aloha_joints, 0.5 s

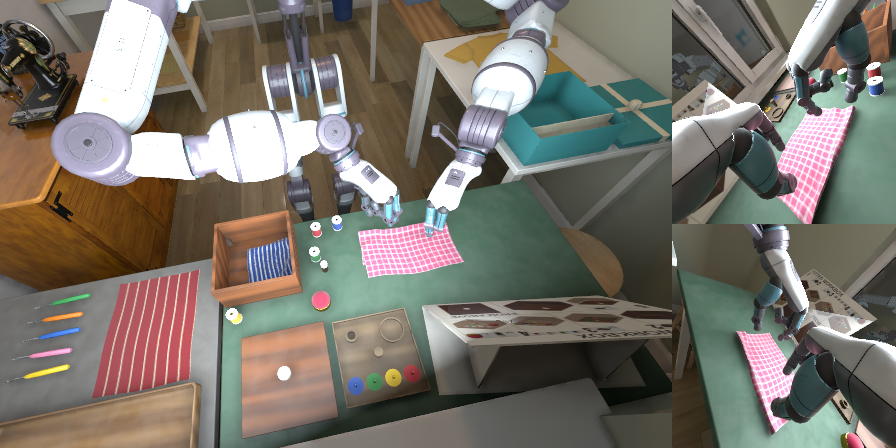R joints 82 28 -105 122 10 -65 74, 492 123 87, 14 5 -99, 77 62 14, 27, tips 21 25 153, 22 91 154, 9 55 93. L joints 28 65 -38 120 49 -37 4, 544 255 83, 13 -5 -99, -74 66 -13, 27, tips 21 -25 153, 22 -91 155, 9 -54 93. Torso joints 506. Base. Camera 939 -33 745, -56 5 -83, 18 98 -7
[0.490, 1.134, -0.657, 2.099, 0.850, -0.639, 0.074, 0.23, 0.021, -0.025, 0.153, 0.022, -0.091, 0.155, 0.009, -0.054, 0.093, 1.427, 0.494, -1.835, 2.128, 0.168, -1.138, 1.290, 0.23, 0.021, 0.025, 0.153, 0.022, 0.091, 0.154, 0.009, 0.055, 0.093, 0.506, 0.000, 0.000, 0.000]

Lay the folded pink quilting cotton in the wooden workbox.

[0.788, 1.018, -0.821, 1.911, 1.285, -0.891, -0.488, 0.23, 0.021, -0.026, 0.153, 0.022, -0.091, 0.155, 0.009, -0.054, 0.093, 1.610, 0.441, -1.929, 1.996, 0.564, -0.798, 0.934, 0.23, 0.021, 0.026, 0.153, 0.022, 0.090, 0.155, 0.009, 0.055, 0.093, 0.507, 0.000, 0.000, 0.000]
